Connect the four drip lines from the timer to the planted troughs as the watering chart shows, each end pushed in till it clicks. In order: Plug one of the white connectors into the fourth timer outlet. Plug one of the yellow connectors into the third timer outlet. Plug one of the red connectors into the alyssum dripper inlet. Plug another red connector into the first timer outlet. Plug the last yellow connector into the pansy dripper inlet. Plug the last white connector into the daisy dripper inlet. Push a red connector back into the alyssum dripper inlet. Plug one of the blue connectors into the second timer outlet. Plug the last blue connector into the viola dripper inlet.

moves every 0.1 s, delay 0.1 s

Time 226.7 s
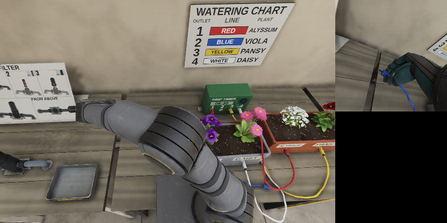C553 R440637347476596510535499593009t512526605i520547605m505549605e504558278 E497553

hold
Rt504521492i498488495m499493497
hold
hold
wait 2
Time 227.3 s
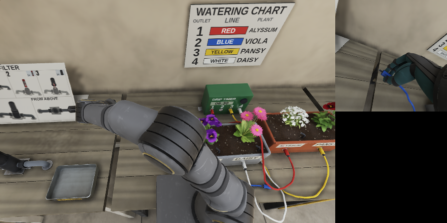C553 R440637347476596510535499593009t512526605i520547605m504549605e504558278 E497553

hold
hold
hold
hold
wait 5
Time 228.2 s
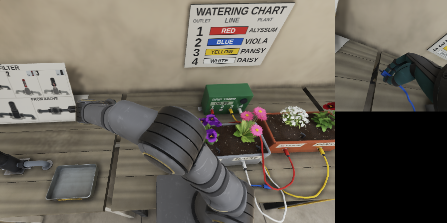C553 R440637347476596510535499593009t512526605i520547605m504549605e504558278 E497553

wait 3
R493491508500500502500
R485481516501499505500
R476472524502498508500
R472466527503497510500
